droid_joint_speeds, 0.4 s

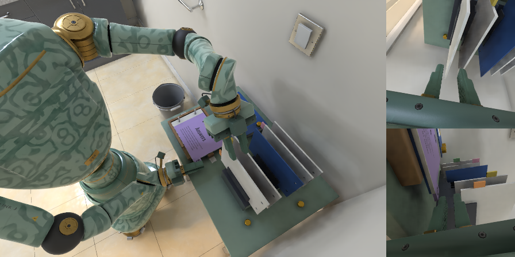R joints 60 -5 -123 64 -42 -67 -118, 472 179 44, 70 71 3, -8 5 100, 13. L joints 76 40 -55 96 98 -99 45, 595 184 272, 43 -27 -86, 54 84 1, 26. Torso joints 344. Base. Camera 637 -45 750, -32 42 -85, 87 49 -8

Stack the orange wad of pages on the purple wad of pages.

[0.02, 0.03, 0.02, 0.08, 0.03, -0.01, -0.05, 0.89, -0.03, 0.00, 0.00, 0.01, -0.03, 0.02, -0.01, 0.77, 0.000, 0.000, 0.000, 0.000]
